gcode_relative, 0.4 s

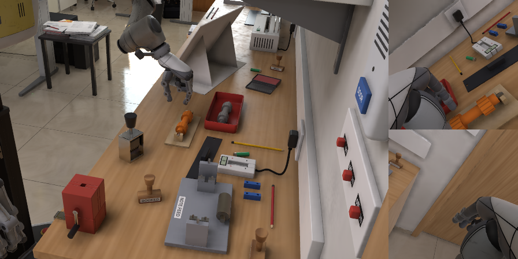R 524 -423 231, 0 0 -100, 100 0 0, 104, tips 9 -10 133, 25 112 135, 7 113 135, -11 113 131. L 460 332 109, 0 0 -100, -97 -23 0, 21, tips 14 -25 134, 17 -77 136, 7 -47 80, -11 -43 71. Base. Camera 988 -705 690, -35 79 -51, 90 44 6

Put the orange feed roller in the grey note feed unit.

T1 G91 G1 X0.4 Y-0.2 Z-0.2
T2 G91 G1 X24.4 Y-3.8 Z-46.1 A-0.2 B-0.1 C0.2 S21.1
